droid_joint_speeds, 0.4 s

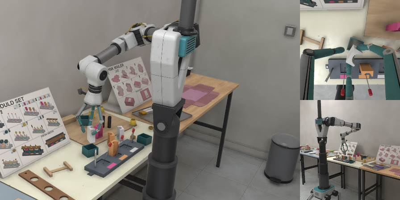R joints 78 42 -106 112 -115 70 26, 411 -110 938, 12 0 -99, -62 -78 -7, 41, tips 0 -24 197, 26 11 199, -26 11 199. Torso joints 541. Base. Camera -386 1265 1705, 32 -88 -35, -92 -38 9

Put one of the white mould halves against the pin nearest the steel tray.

[-0.06, 0.40, 0.06, 0.37, -0.11, 0.19, 1.06, 0.85, 0.000, 0.000, 0.000, 0.000, 0.000, 0.000, 0.000, 0.000, 0.000, -0.001, 0.000, 0.000, 0.000]
